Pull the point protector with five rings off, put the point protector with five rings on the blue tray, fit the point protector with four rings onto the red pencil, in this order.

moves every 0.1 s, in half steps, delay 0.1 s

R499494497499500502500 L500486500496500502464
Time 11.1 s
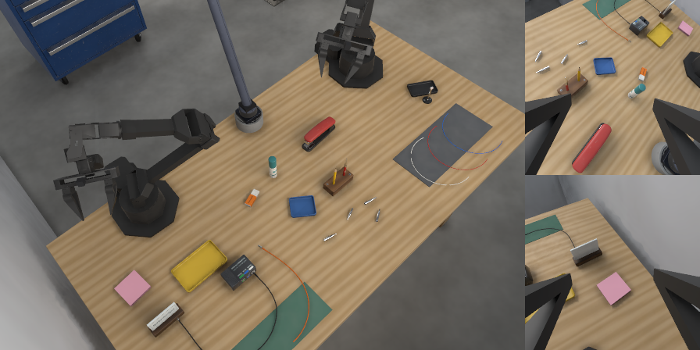C558 R380747373513566426404491475066 L535734466470573439405473515066

L505506489496496500500
L511534467496488495500
R498494499 L517568447495480492500
L518592438495474490500
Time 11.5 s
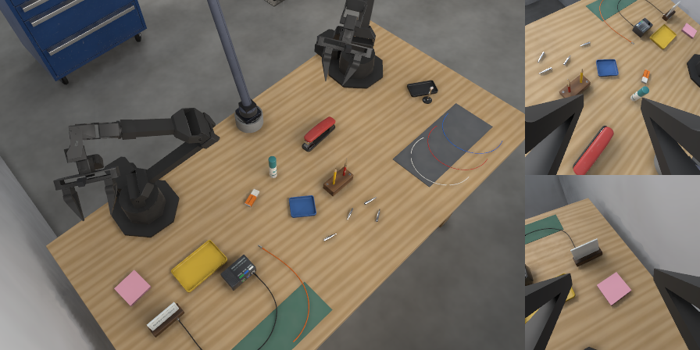C558 R380747373513566426404491475066 L537738462474573437404475510037

L515602441493472489500
L514606447494472487500
L513610454492474486500
L511612455493474484500
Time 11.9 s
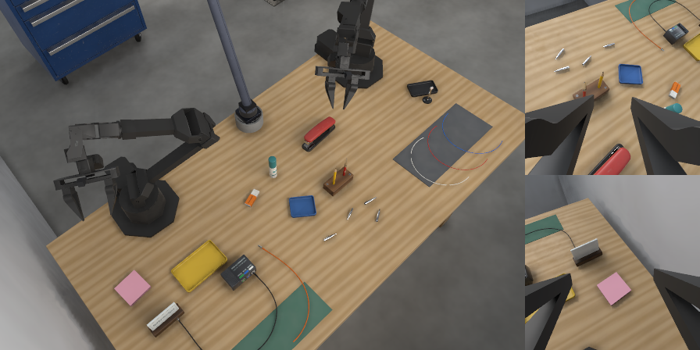C558 R380747373513566426404491475066 L540756453490573433402481493030

L511612455493476484500
L511612455496476483500
L513608454496476483500
L513602449495476485500
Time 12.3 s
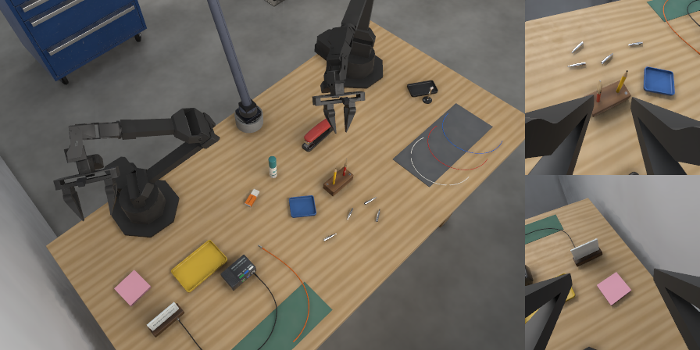C558 R380747373513566426404491475066 L542775446507573432404487477030

L512590451495478485500
L513578454495482485500
L509552463496488488500
L504522474
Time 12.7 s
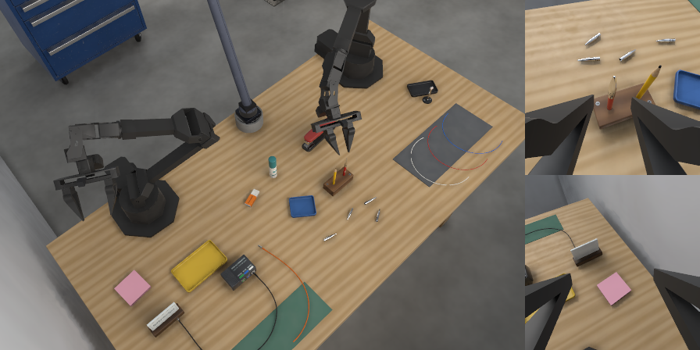C558 R380747373513566426404491475066 L545791440521572433407494464030

L498500485
hold
hold
L496492488
L497506482496504502500
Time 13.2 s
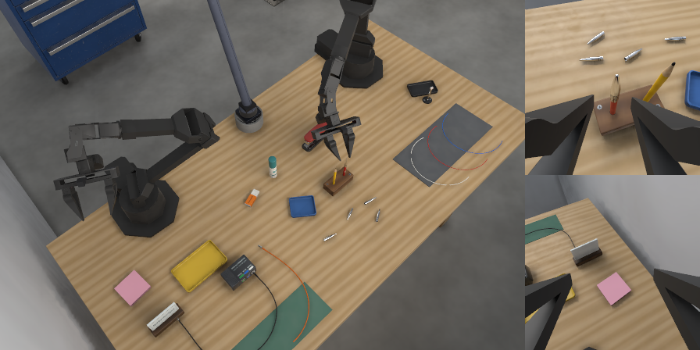C558 R380747373513566426404491475066 L545793439522571433407496464030

L497514475
L500516469495506504500
L502508471
hold
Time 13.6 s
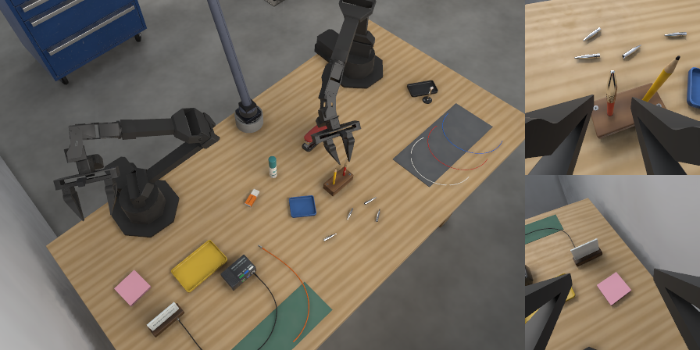C558 R380747373513566426404491475066 L545797437521571433406495466030

hold
hold
L497486489494500501470
hold
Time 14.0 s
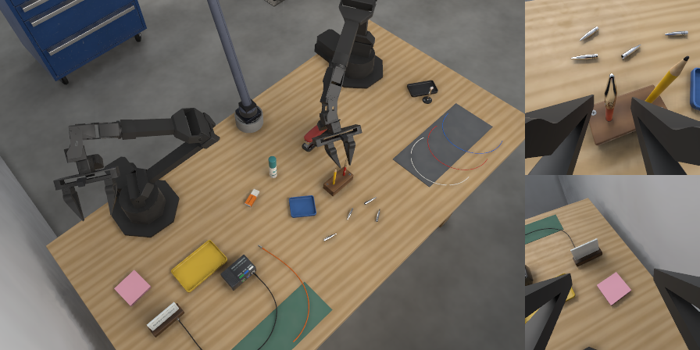C558 R380747373513566426404491475066 L546798436520571433406495467029

hold
hold
hold
hold
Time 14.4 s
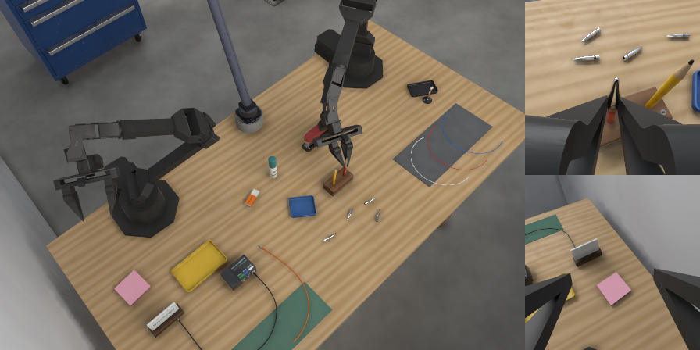C558 R380747373513566426404491475066 L546799436520571433406494466008

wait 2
L494460487490502501500
L493436484487504501500
L494422482485504502500
L496412481
L496404481482502503500
L497402482
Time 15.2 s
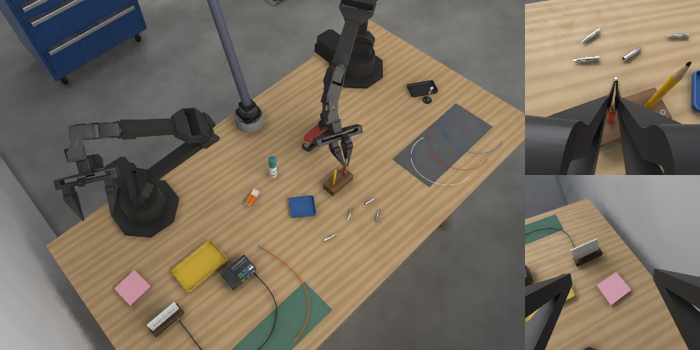C558 R380747373513566426404491475066 L546797436520571433406495466007

L497398482
L496398483
L499406487485500505500
L500418493490498505500
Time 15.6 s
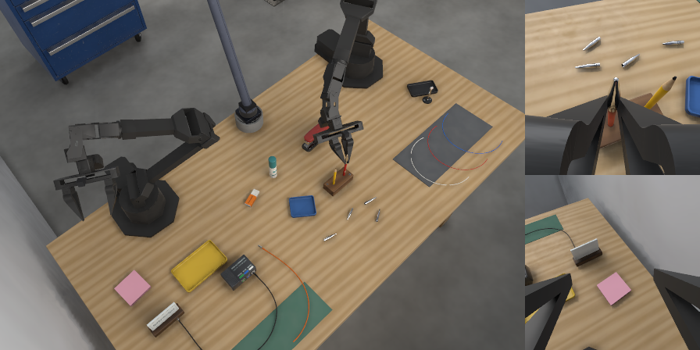C558 R380747373513566426404491475066 L546792435521570432406496467007

L502432497495496504500
L503438499
L502442497
hold
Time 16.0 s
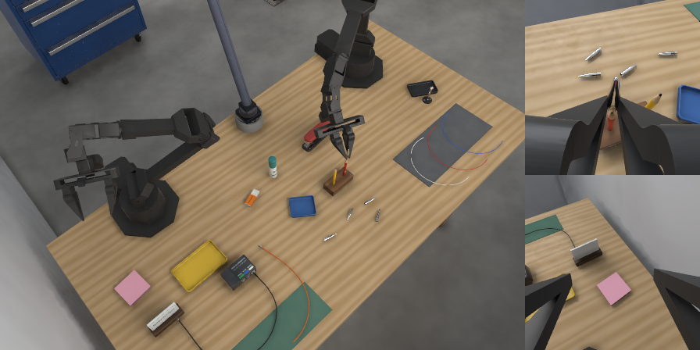C558 R380747373513566426404491475066 L547785435521570432406495466007

hold
hold
L471466470494498506500
L441470444495496511500
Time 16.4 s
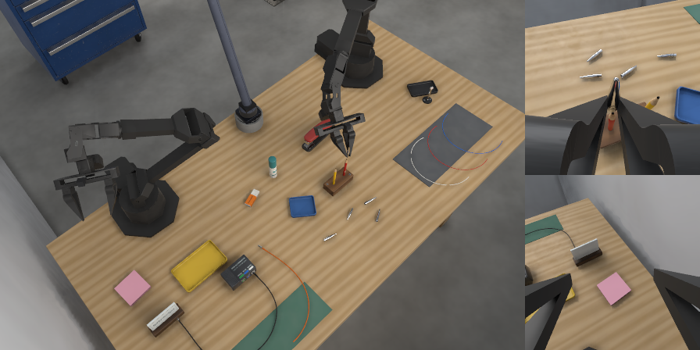C558 R380747373513566426404491475066 L547784435521570432406495465007

L410484425494490520500
L392498420495486530500
L393508422494480536500
L405514426492474542500
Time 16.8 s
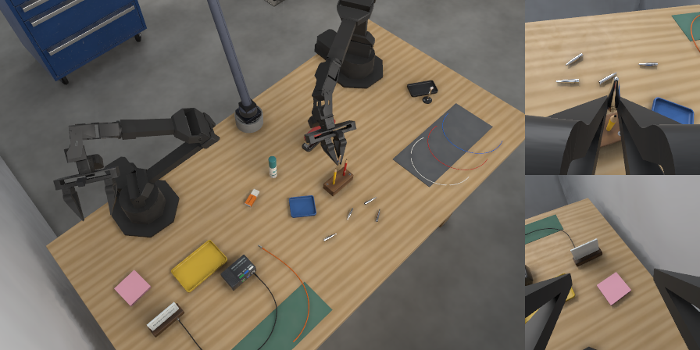C558 R380747373513566426404491475066 L534784425518571432410484460007

L435510445487452558500
L464496468483428577500
L485484483479408591500
L494480491478402595500
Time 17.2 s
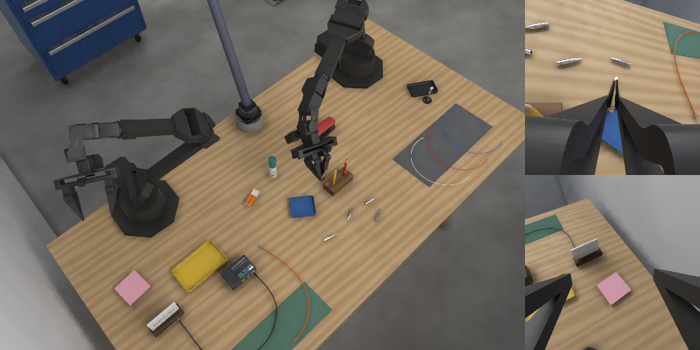C558 R380747373513566426404491475066 L525788417513573433437454437007

L497480493478400595500
L496480495478402595500
L496480495478400595500
L496480495478400595500
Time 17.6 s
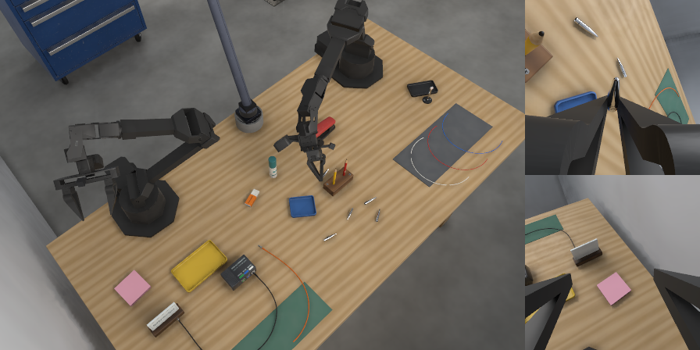C558 R380747373513566426404491475066 L525788417513573433513432428007

L496480495478400595500
L494480494478402595500
L494480494477402594500
L492482490478406592500
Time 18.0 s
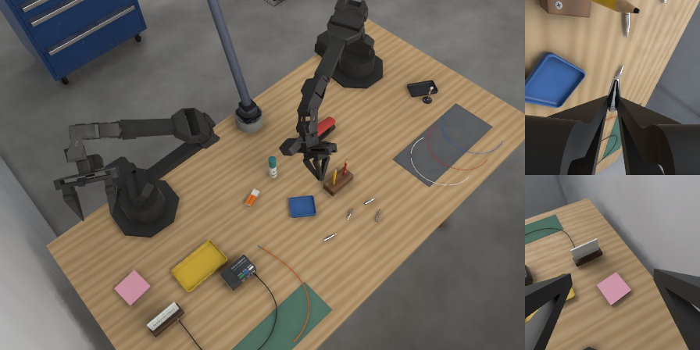C558 R380747373513566426404491475066 L525788417514573433581453465007

L472498473483426577500
L451518453487452558500
L434544440490472543500
L429564439491480537500
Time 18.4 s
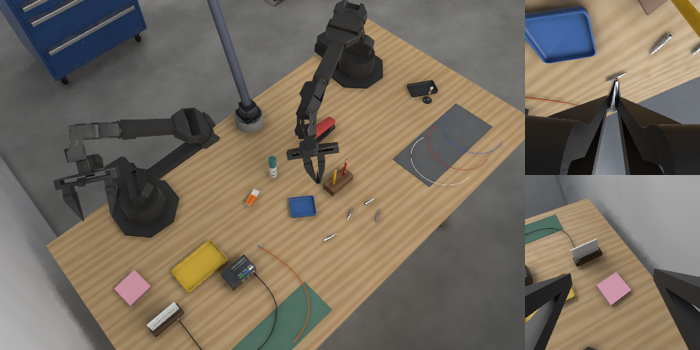C558 R380747373513566426404491475066 L521791413512573433599490506007

L439570450492486528500
L452562463493492519500
L469534474
L480506483
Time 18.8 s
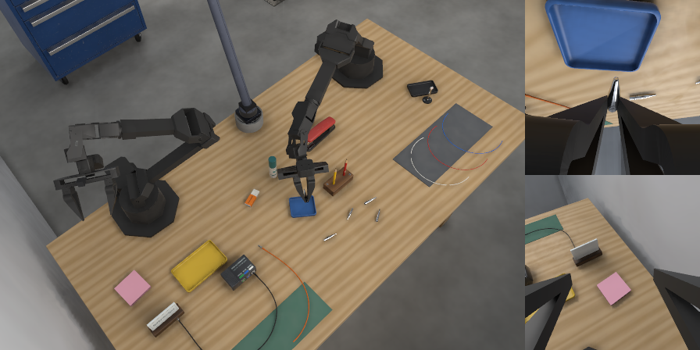C558 R380747373513566426404491475066 L513805406508574433599504515007

L489486488
L491478492493500503500
L491476492
hold
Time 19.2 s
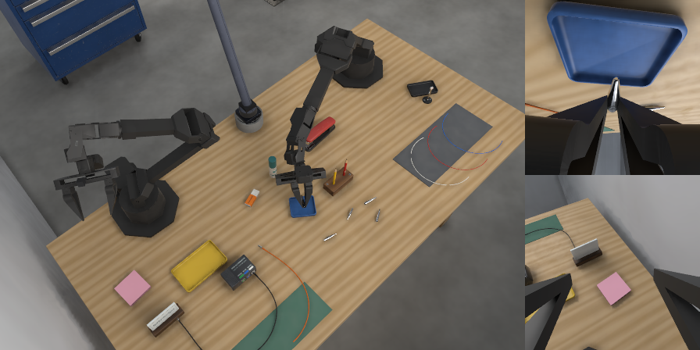C558 R380747373513566426404491475066 L513808406507573432599505516007

L493480493
L495500492496502502500
L499520494499500502500
L501530494499500502500
L503526495
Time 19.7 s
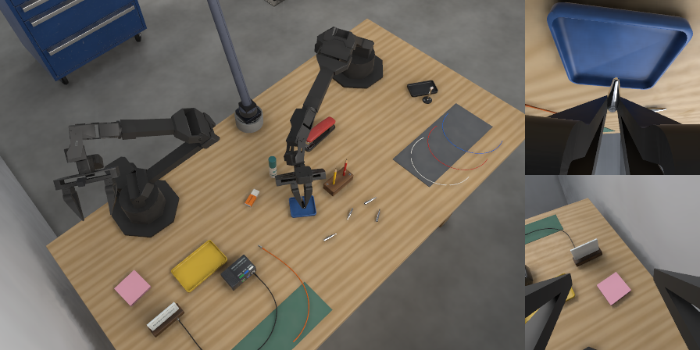C558 R380747373513566426404491475066 L512810405507574433599505516007

L504510493
hold
L503490492
hold
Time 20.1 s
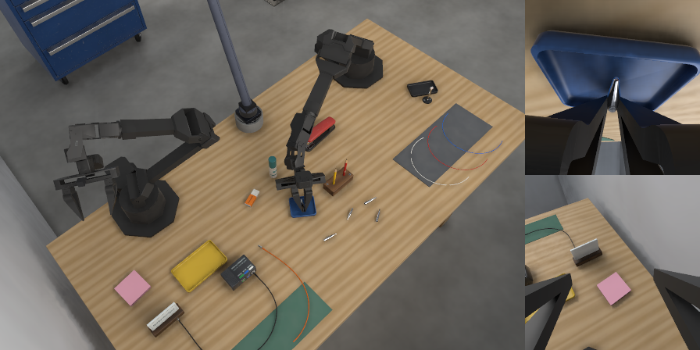C558 R380747373513566426404491475066 L512814405507574433599505516007

L501488494496500502511
hold
hold
hold
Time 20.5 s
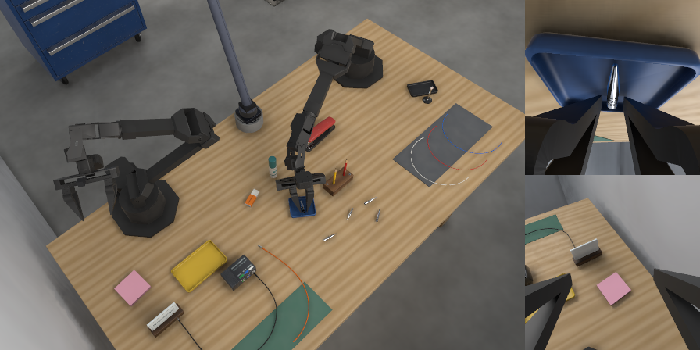C558 R380747373513566426404491475066 L512815405507574433599505516018

hold
hold
R536498506497496501460 L499442490493500503500
R574498511496492500460 L496402488490500505500
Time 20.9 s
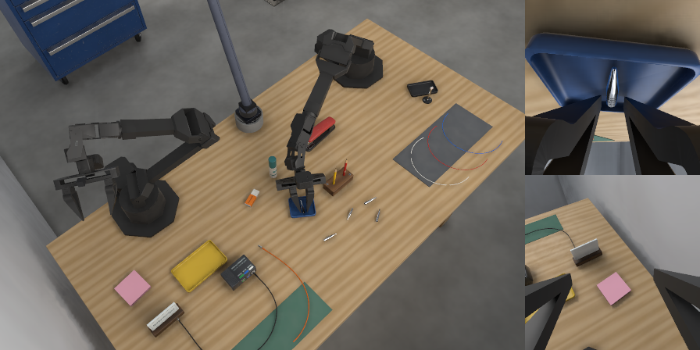C558 R381747373513566426404491475066 L512815405507574433599505516018

R604484515495480497460 L500366493490498505500
R608466516494468494500 L504338498489496507500
R586456509496464495500 L512340507
R560452498497466498500 L519362519491494506500
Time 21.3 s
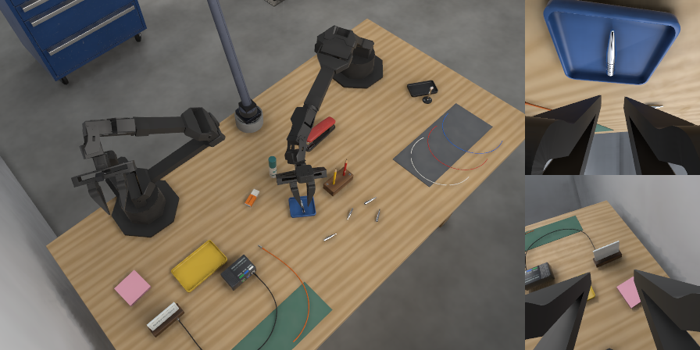C558 R396744375524564427407493464026 L513802406507574433599505516018

R542456489499466497500 L526382526492494505500
R530458479499468497500 L535394534495492504500
R531452465501466498500 L551390543493488503500
R543446454504460498500 L568384557493482503500
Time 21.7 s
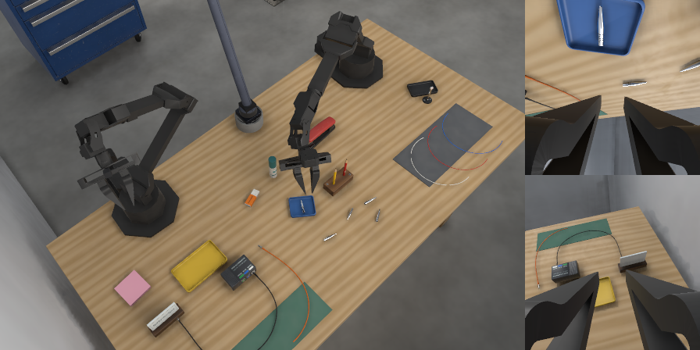C558 R403739373539564433415496447022 L518791412509574433598505520018

R561444439506452499500 L582384568492478502500
R574450431504450500500 L592392576492478502500
R588464423503450502500 L597404579493478500500
R601476422504452505500 L602416582491478499500
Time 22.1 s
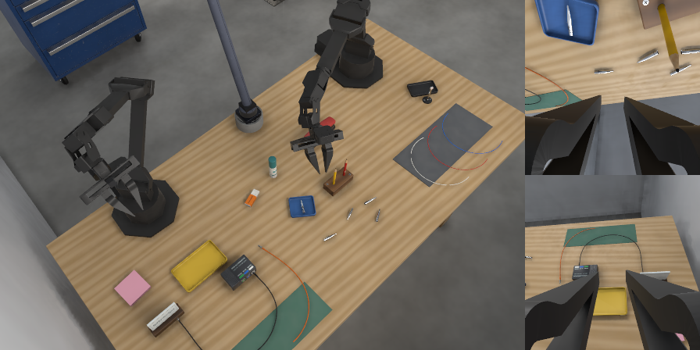C558 R413733365554566448431500428022 L528781422516574434595506530018

R614488423503452507500 L606426583491478499500
R624498429503454507500 L607436586491480499500
R633510439500456507500 L606442587491482499500
R634520447500458507500 L605448589490482501500
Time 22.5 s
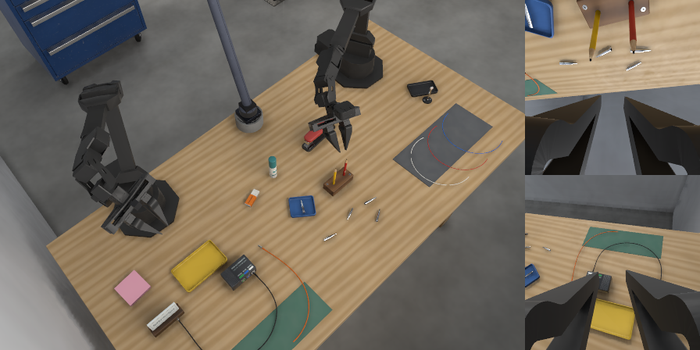C558 R433733352564570469455501411022 L546773437525572436591505542018

R634526456500460507500 L603456592490484501500
R634530463500462507500 L602466594490486501500
R636534474497464508500 L602478597491488499500
R639538485497466508500 L602486597492490497500
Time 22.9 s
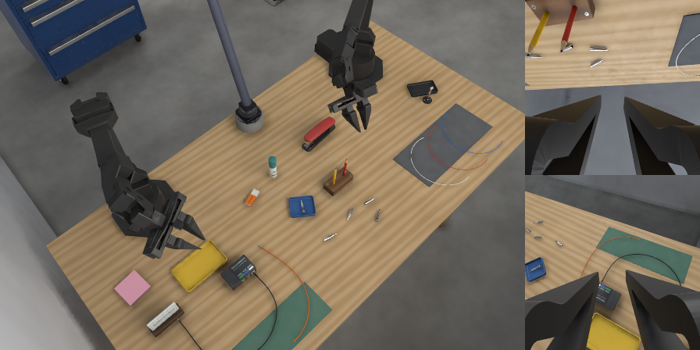C558 R452739347565574483473502404022 L560770450531571437587506549018

R639546497496468507500 L595490590494492499500
R635552507497468505500 L579492578494494501500
R634558515497468505500 L553492552
R632560526496470507500
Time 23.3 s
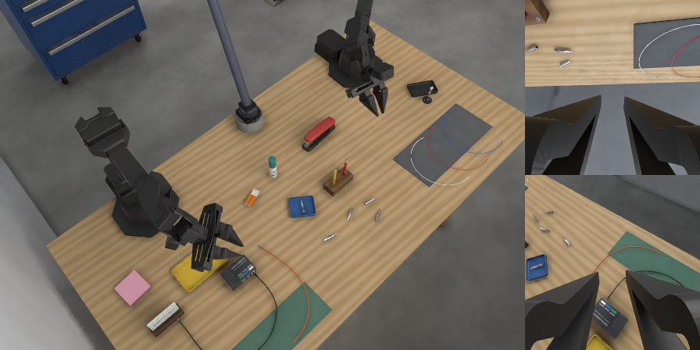C558 R476751347563578497494501400022 L576770465534570438585506553018

R627560535496470507500
R622560543494472506500
R615562546495472504500 L502486501496500500500
R611564548495472504500
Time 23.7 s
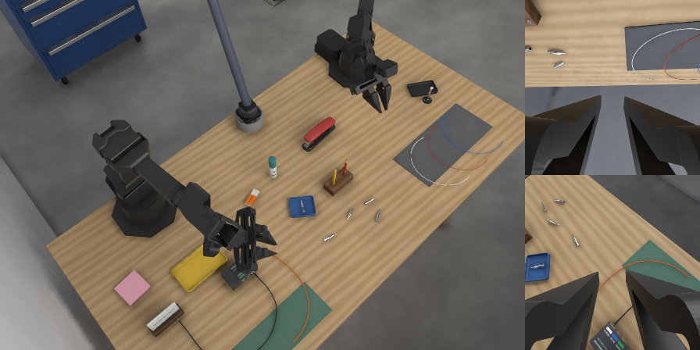C558 R495763354558581506510501400022 L577771466534570438585506553018

R605568554495472504500
R600572558493474503500
R593578563493474503500
R587580564493474503500
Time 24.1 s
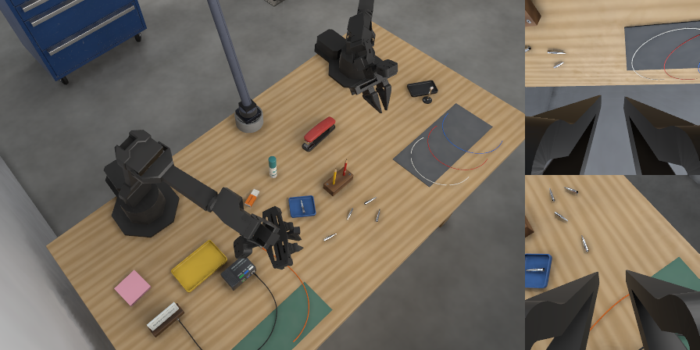C558 R511777363553584514525500403022 L577771466534570438585506553018

R584580569493474503500
R581580570494474501500
R577582574494476501500
R566582572494478501500
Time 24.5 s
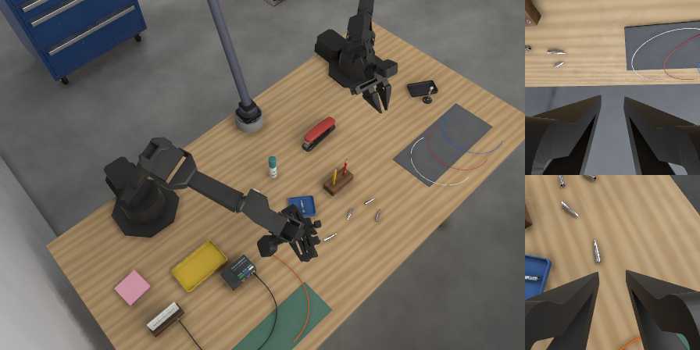C558 R523793375547586520538500408022 L577771466534570438585506553018

R553576562496482500500
R543564548497486498500
R531536526
R520510510
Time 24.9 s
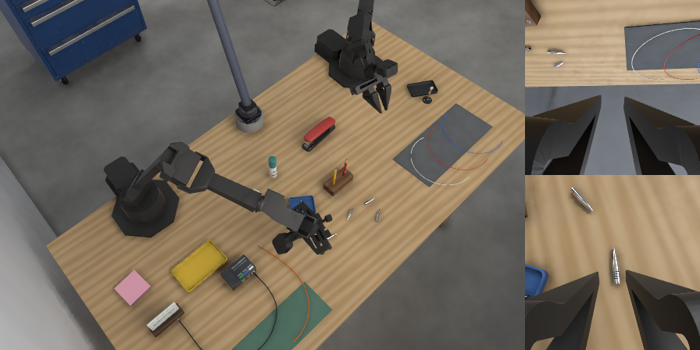C558 R528806384543587523546500411022 L577771466534570438585506553018

R514490500
R512482496499500494500
hold
hold
R514500497497498493500
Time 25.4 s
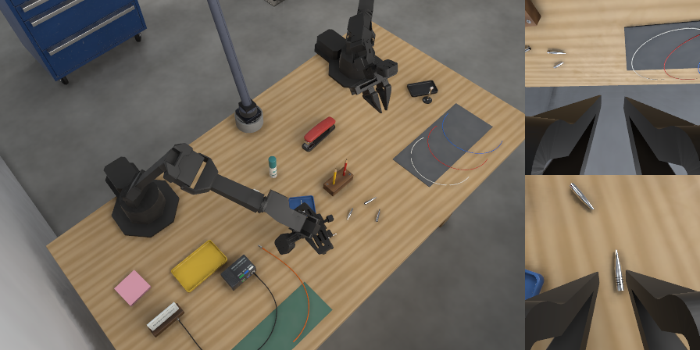C558 R529808384543587523547500412022 L577771466534570438585506553018

R519516496496494495500
R525528494494494494500
R527528495494494494500
R520524498
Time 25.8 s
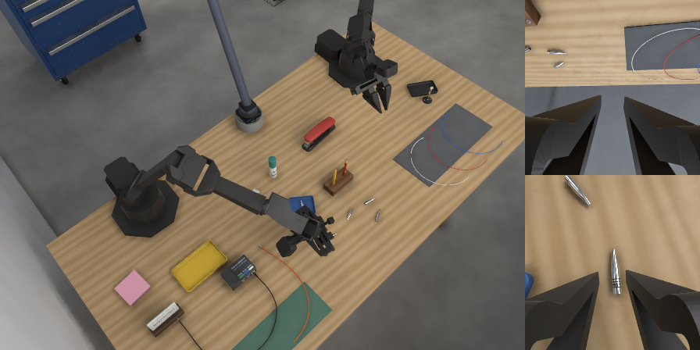C558 R530812384543588523549499413022 L577771466534570438585506553018

R513518501496496495500
R509506501
hold
hold
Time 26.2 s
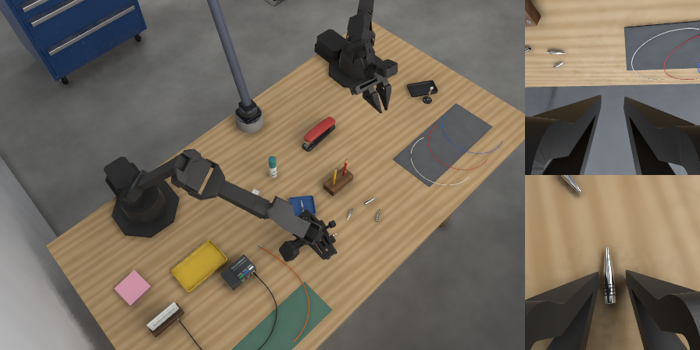C558 R532818384543588522550497414021 L577771466534570438585506553018

R505494503499498497479
hold
hold
hold
